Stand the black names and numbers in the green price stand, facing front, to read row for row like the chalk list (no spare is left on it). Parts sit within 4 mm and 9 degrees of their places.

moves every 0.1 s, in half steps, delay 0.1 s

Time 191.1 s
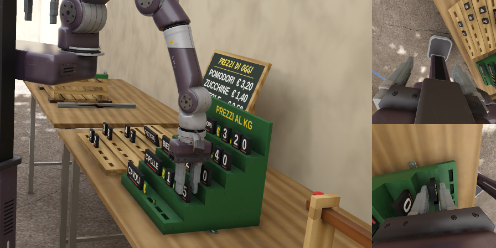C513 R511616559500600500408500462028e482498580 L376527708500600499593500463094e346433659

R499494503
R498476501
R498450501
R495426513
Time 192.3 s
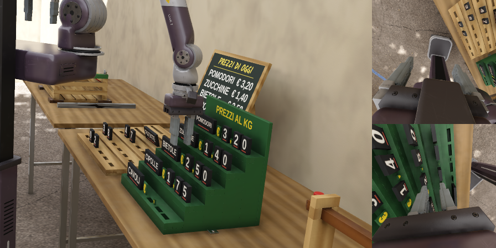C513 R505593590500600499408500462028e474473600 L376527708500600499593500463094e346433659

R461508603
R456506606
R452508603
R449508600
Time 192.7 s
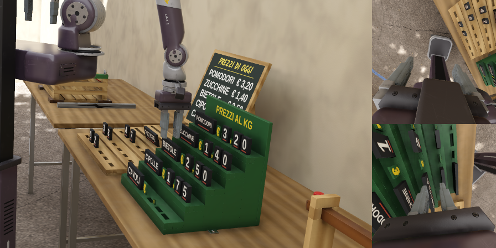C513 R497594612500600499408500462028e473471613 L376527708500600500593500463094e346433659

R445508597
R441508597
R440506595
R435508593
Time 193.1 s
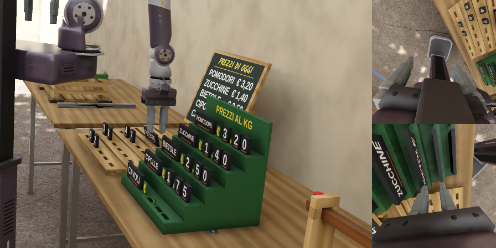C513 R485596633500600499408500462028e469471627 L376527708500600499593500463094e346433659

R432508592
R429508589
R427506590
R426508588503500503500
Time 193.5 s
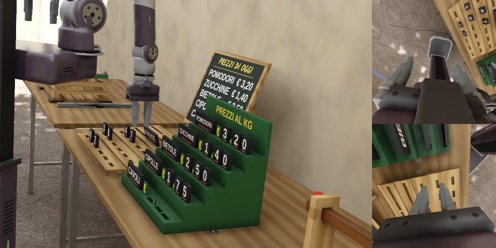C513 R472598652501600498408500462028e460472641 L376527709500600499593500463094e346433659

R425508587
R427508586
R428506588
R425508587
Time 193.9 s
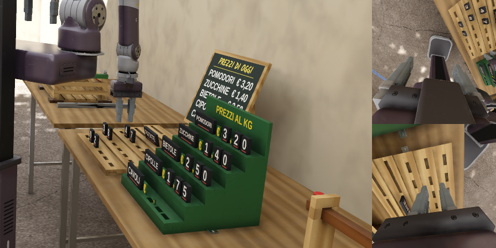C513 R457600671501600499408500461028e450474654 L376527709500600499593500463094e346433659

R427510586
R429518585
R431526584
R436542577
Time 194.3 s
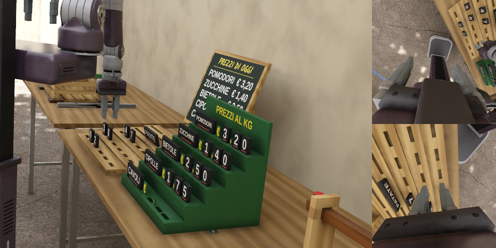C513 R442603690501600499408500462028e439479665 L376527709500600499593500463094e346433659

R443560568
R458576548
R477586526
R490576511
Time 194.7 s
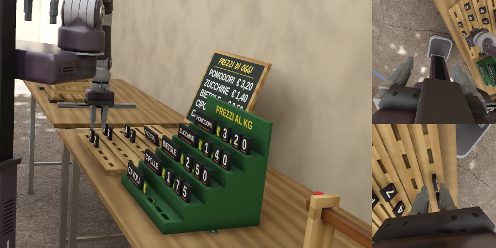C513 R432618702501600499408500461028e432492676 L376527709500600499593500463094e346433659

R496554502
R500526500
R499510498
hold
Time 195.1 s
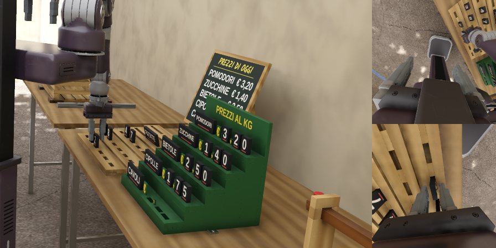C513 R431628703500600499408500462028e431504680 L376527709500600499593500463094e346433659

hold
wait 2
R501498497
R502498495
hold
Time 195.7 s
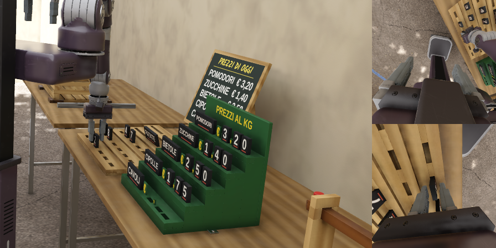C513 R431628703500600500408500461028e431504680 L376527709500600499593500463094e346433659

hold
R499498498500500500472
hold
hold
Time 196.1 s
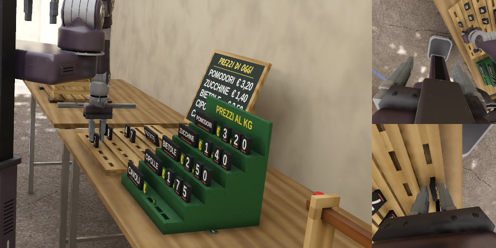C513 R431628703500600500408500461013e431504679 L376527709500600499593500463094e346433659

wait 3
R501496497
R501476497
R501448497
R505422491
